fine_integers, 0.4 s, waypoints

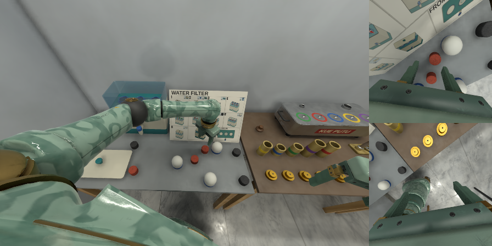R 385 -318 270, 0 0 -100, 0 -100 0, 110. L 520 85 100, 0 -1 -100, -45 -89 1, 57. Base. Head 24 48. Camera 136 32 638, 61 27 -74, 41 -91 0
38481,-31788,27037,31410,-5,-18,11000,51976,8495,9969,30472,-7280,-8,5741,0,0,0,4174,8366

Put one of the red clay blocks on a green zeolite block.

38476,-31776,27035,31410,0,-16,11000,51001,6877,5634,30422,-7624,85,5741,-8,-2,-4,4166,8369
